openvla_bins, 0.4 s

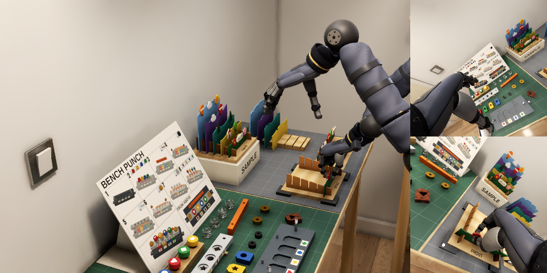R 398 124 1696, -1 89 46, -88 -23 42, 0, tips 15 38 124, 16 57 125, 7 45 63, -10 43 56, -22 41 51. L 215 -62 1274, 4 90 43, 89 16 -42, 96, tips 15 12 123, 21 -106 124, 4 -106 125, -13 -107 122, -28 -104 102. Base. Camera 929, -4 -90 -43

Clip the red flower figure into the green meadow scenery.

127 135 131 128 128 128 0 128 128 128 128 128 128 128 128 128 128 128 128 128 128 128 128 128 128 128 128 128 255 128 128 128 128 128 128 128 128 128 128 128 128 128 128 128 128 128 128
